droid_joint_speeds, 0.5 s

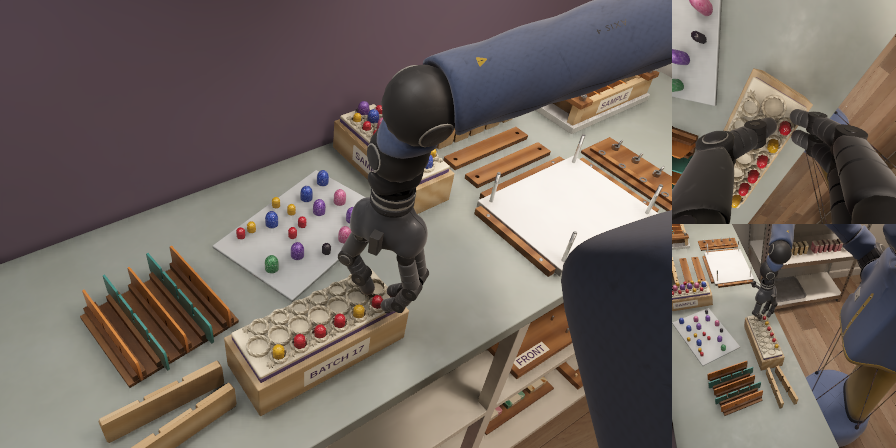R joints 122 19 -109 123 -67 21 -38, 583 21 120, 0 0 -100, -64 -77 0, 18, tips 0 -21 177, 15 17 178, -15 21 179. Torso joints 594. Camera -24 235 866, 70 -16 -69, -18 -98 4

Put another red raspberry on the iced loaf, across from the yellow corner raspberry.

[0.05, 0.00, 0.03, -0.09, -0.04, 0.09, -0.04, 0.88, 0.000, 0.000, 0.000, 0.000, 0.002, 0.000, 0.000, 0.000, 0.000, 0.000]
